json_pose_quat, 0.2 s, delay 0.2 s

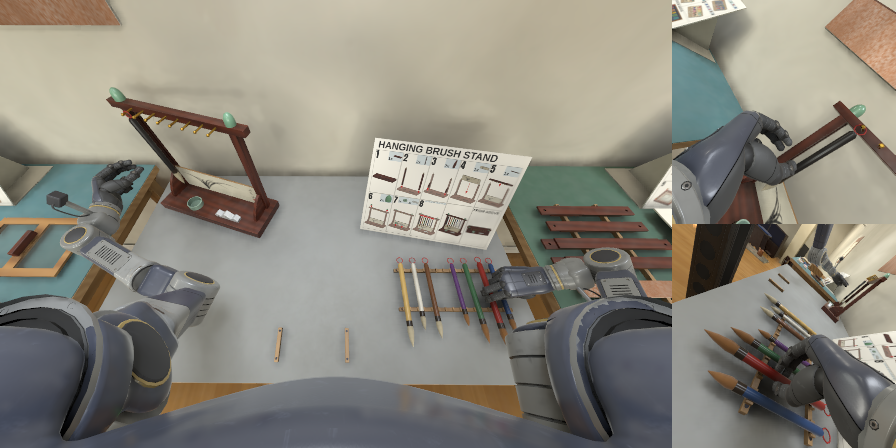R 269 -441 32, 0 19 -98, 0 98 19, 12, tips 15 33 124, 24 60 125, 6 59 126, -10 40 59, -21 40 54. L 584 584 217, 89 -46 -3, -46 -89 -1, 22, tips 15 -28 125, 24 -65 125, 6 -65 126, -10 -40 66, -22 -39 60. Base. Head 0 57. Camera 102 0 674, 54 0 -84, 0 -100 0
{"right": {"position": [0.269, -0.441, 0.032], "rotation": [0.000, -0.002, -0.996, -0.094], "gripper": 0.012, "thumb": [0.015, 0.033, 0.124], "index": [0.024, 0.060, 0.125], "middle": [0.006, 0.059, 0.126], "ring": [-0.010, 0.040, 0.059], "little": [-0.021, 0.040, 0.054]}, "left": {"position": [0.584, 0.584, 0.217], "rotation": [0.162, 0.698, -0.172, 0.676], "gripper": 0.022, "thumb": [0.015, -0.028, 0.125], "index": [0.024, -0.065, 0.125], "middle": [0.006, -0.065, 0.126], "ring": [-0.010, -0.040, 0.066], "little": [-0.022, -0.039, 0.060]}, "base": [0.000, 0.000, 0.000], "head": [0.001, 1.001]}

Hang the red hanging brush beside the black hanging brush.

{"right": {"position": [0.269, -0.441, 0.079], "rotation": [0.000, -0.002, -0.995, -0.095], "gripper": 0.000, "thumb": [0.016, 0.041, 0.123], "index": [0.023, 0.056, 0.124], "middle": [0.006, 0.056, 0.124], "ring": [-0.010, 0.042, 0.058], "little": [-0.021, 0.040, 0.053]}, "left": {"middle": [0.006, -0.066, 0.126], "little": [-0.021, -0.039, 0.059]}}
